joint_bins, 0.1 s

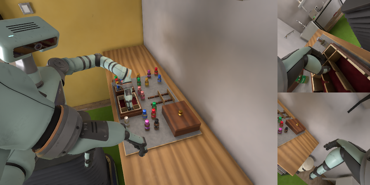R joints -36 101 101 109 150 -126 73, 336 -408 419, 0 0 -100, 100 0 0, 81, tips 13 -10 103, 18 89 104, 3 90 105. L joints 63 58 -56 113 111 -65 -16, 434 80 48, 2 -6 -100, 5 100 -6, 13, tips 13 -27 104, 17 -52 105, 4 -53 105. Torso joints 184. Base. Camera 361 -557 685, 16 75 -64, 96 -27 -7

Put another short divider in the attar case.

128 128 128 128 128 128 128 255 128 128 128 128 128 128 128 128 128 129 128 128 128 129 127 128 45 128 128 128 128 128 128 128 128 128 128 128 128 128
